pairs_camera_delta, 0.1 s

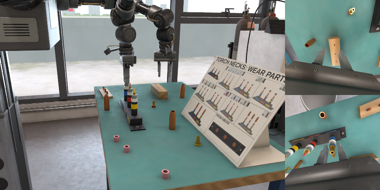R -75 -71 1101, 0 95 31, -22 -31 93, 28. L 116 -108 1242, 0 95 31, -99 -3 10, 42. Base. Camera 414, 1 -95 -31

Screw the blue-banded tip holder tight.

R: position x=+0 y=+0 z=+0 grip=-16 | base forward=+0 left=+0 turn_left=+0.0
